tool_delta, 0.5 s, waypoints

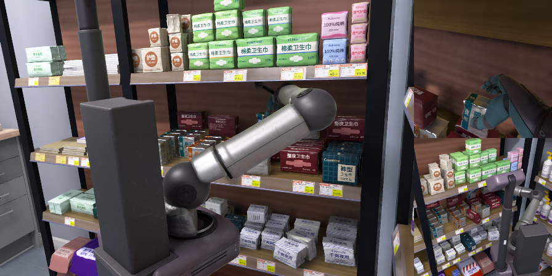R 229 247 1331, -31 75 58, 38 -46 80, 74, tips 15 3 125, 21 91 126, 4 91 126, -13 91 121, -27 93 108. Base. Camera 1330, -2 25 97, 100 7 0

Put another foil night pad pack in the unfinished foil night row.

R498505503502499503499t500501500i500500500m500500500r500500500l500501500 B500500500
